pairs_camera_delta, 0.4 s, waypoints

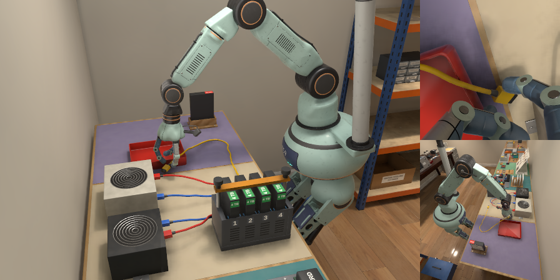R -139 72 1316, -6 91 41, -55 31 -77, 36, tips 0 29 102, 22 12 147, -21 12 147. Base. Camera 757, -2 -87 -49

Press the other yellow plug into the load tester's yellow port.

position x=-2 y=+9 z=+7 rotation rx=-0.6 ry=-0.2 rz=+0.3 grip=-1 thumb thumb_x=+0 thumb_y=+0 thumb_z=+0 index index_x=+0 index_y=+0 index_z=+0 middle middle_x=+0 middle_y=+0 middle_z=-1 | base forward=+0 left=+0 turn_left=+0.0
